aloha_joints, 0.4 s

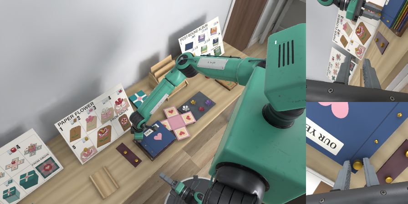R joints 62 16 -112 73 -112 56 -140, 542 -66 861, 1 -1 -100, -48 87 -1, 25. L joints -19 24 -57 92 68 57 41, 317 86 919, 99 -16 -3, -5 -15 -99, 23. Torso joints 912. Base. Camera 192 444 2068, 27 -52 -81, -88 -48 1
[-0.327, 0.424, -0.995, 1.611, 1.192, 0.991, 0.723, 0.21, 1.086, 0.275, -1.950, 1.270, -1.948, 0.981, -2.441, 0.22, 0.912, 0.000, 0.000, 0.000]

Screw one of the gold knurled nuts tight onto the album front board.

[-0.327, 0.424, -0.994, 1.611, 1.193, 0.990, 0.722, 0.21, 1.075, 0.275, -1.933, 1.263, -1.954, 0.991, -2.328, 0.03, 0.912, 0.000, 0.000, 0.000]
